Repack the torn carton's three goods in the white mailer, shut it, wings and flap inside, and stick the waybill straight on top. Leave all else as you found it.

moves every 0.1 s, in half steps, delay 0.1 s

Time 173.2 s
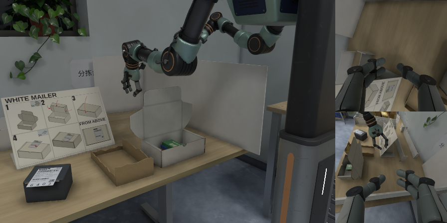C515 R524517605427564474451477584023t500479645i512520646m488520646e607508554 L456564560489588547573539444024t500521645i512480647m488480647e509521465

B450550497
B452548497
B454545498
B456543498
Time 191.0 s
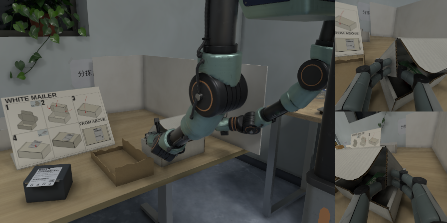C515 R534596529413520546548507588000t500491645i512507646m488507646e618530456 L489596498484520597598493518000t500510645i512493646m488494646e528530391

R498496497t500521488m500487495 L503500498503502501500
hold
L502498499
hold
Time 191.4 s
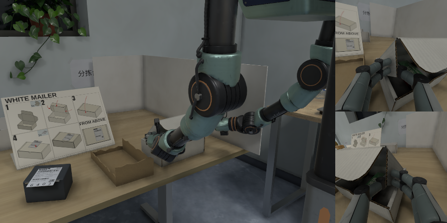C515 R533596529413520546548507588000t500491645i512507646m488508646e618530456 L489596498484520597598493518000t500510645i512493646m488494646e528530391

L502498499500500500500
hold
hold
hold
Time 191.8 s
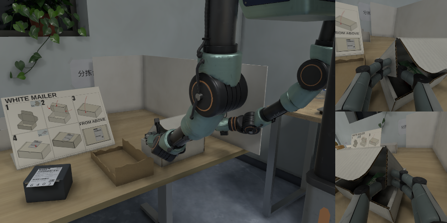C515 R533596529413520546548507588000t500491645i512507646m488508646e618530456 L489596498483520596598493519000t500510645i512493646m488493647e528530391

Lt500488494i500507497m500510496
Lt500498499i500501499m500502499
Lt500501500i500499500m500499500
Lt500502500i500498500m500497500
Lt500503500i500497500m500496500
Lt500506500i500494500m500492500
Lt500508500i500490500m500489500
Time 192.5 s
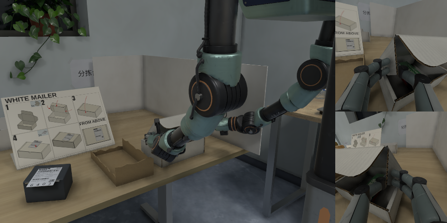C515 R533596529413520546548508588000t500492645i512508646m488507646e618530456 L489596497484520597598493518008t500514646i512489646m488489647e528530391

Ri500486494m500488496 Lt500506500i500490500m500489500
Li500494500m500495500
Li500498500m500499500
L502498496
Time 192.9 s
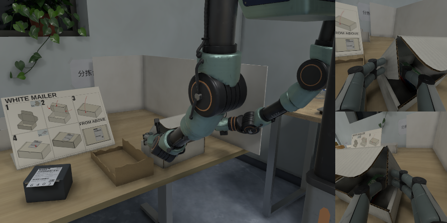C515 R533596529413520545547508588000t500491645i512507647m488507646e618530456 L489596498484520597598493518022t500520646i512481646m488480647e528530391

R502498499 L508498490i500501500
L516498480500502500500m500501500
L525498468
L523496450
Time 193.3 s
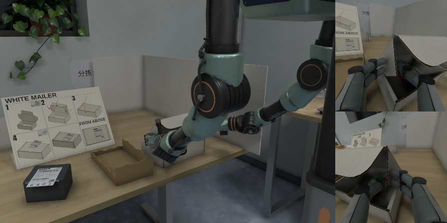C515 R533596529413520545547508588000t500491645i512507646m488507646e618530456 L493596493485520597598493517021t500520646i512481646m488481647e531530387

L509488433
L496480429500500500500
L489470453493502497500
L485462476489502493500
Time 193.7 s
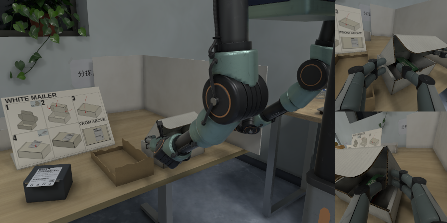C515 R533596529413520545547507588000t500491645i512507647m488507646e618530456 L492592481485522596598492517021t500520646i512482646m488481647e534529374

L484456489487502494500
L485460491487502494500
L487462499489502493500
L492466505487502491500
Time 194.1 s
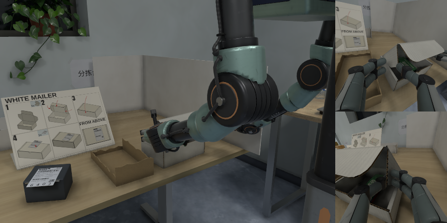C515 R533596529413520545547507588000t500491645i512507647m488507646e618530456 L488584480489533594598489516021t500520646i512482646m488481647e535528367

L491468508486502492500
L491468508486504492500
L493468507487504491500
Rt500522487i500487494m500490496 L494464520484508489500
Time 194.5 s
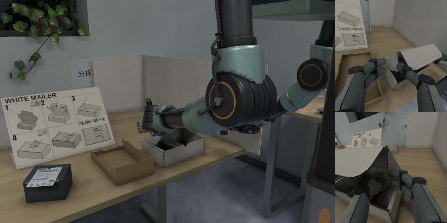C515 R533596529413520545547507588000t500491645i512507647m488507646e618530456 L487578482492542590598485515021t500520646i512482646m488481647e533528367

L495460555475518483500
L499460588464526478500
L506466607461530475500
L519480609462530474500
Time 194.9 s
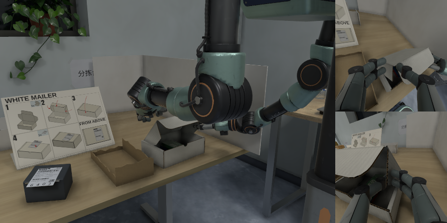C515 R533596529413520545548507588000t500492645i512507647m488507646e618530456 L487571498513561578596474504021t500520646i512482646m488481647e524530386

L533498600474532469500
L542512585484532467500
L538520564492526472500
L531520549493520478500
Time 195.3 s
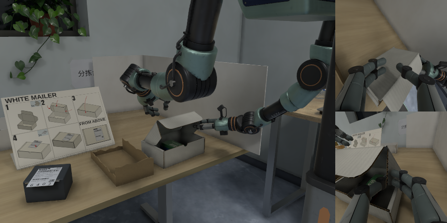C515 R533596529413520545548508588000t500492645i512507647m488507646e618530455 L496574517545565562587452488021t500520646i512482646m488481647e513524412

L527520539495516482500
L524520534495516482500
L519522519496514483500
L514520503498510489500
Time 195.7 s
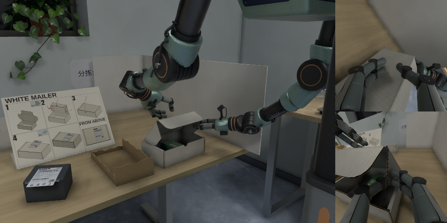C515 R533596529413520545548508588000t500492645i512507647m488507646e618530455 L501579523559560554578441480021t500520646i512482646m488481647e504515426

L511518488500506496500
Rt500517491i500490496m500492498 L511512484
Rt500506498i500497499m500497500 L509506485
Rt500499500i500501500m500501500
